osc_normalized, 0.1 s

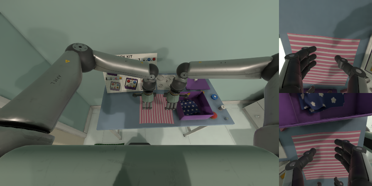R 452 -213 842, -1 -1 -100, -100 2 1, 50, tips 0 -35 145, 23 33 146, 0 33 147, -23 33 146. L 457 -53 838, -1 0 -100, 100 -1 -1, 49, tips 0 34 145, 23 -33 147, 0 -32 146, -23 -33 147. Base. Head 0 56. Camera 127 -2 1467, 56 0 -83, 0 -100 0

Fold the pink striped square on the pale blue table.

[-0.006, 0.008, -0.025, 0.002, 0.008, 0.000, 0.21, 0.000, 0.000, 0.000, 0.000, 0.000, 0.000, 0.000, 0.000, 0.000, 0.000, 0.000, 0.000, -0.013, 0.011, -0.022, 0.000, 0.008, 0.000, 0.21, 0.000, 0.000, 0.000, 0.000, 0.000, 0.000, 0.000, 0.000, 0.000, 0.000, 0.000, 0.000, 0.000, 0.000, 0.000, 0.000, 0.000]
